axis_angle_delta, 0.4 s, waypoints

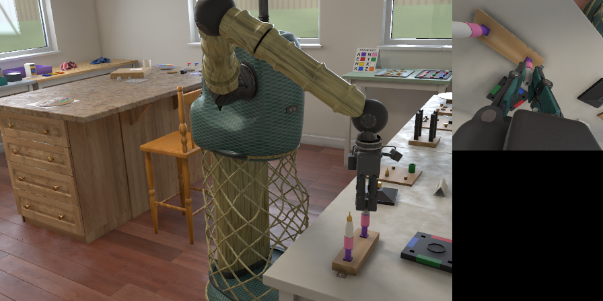R 778 -319 123, 1 0 -100, -63 78 0, 17. Base. Camera 1440 -1271 655, -76 57 -32, 62 79 -5

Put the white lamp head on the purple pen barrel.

position: -0.1 0.1 -0.4; rotation: 0.01 0.02 -1.00 25.7; gripper: 0.0
base: 0.0 0.0 0.0
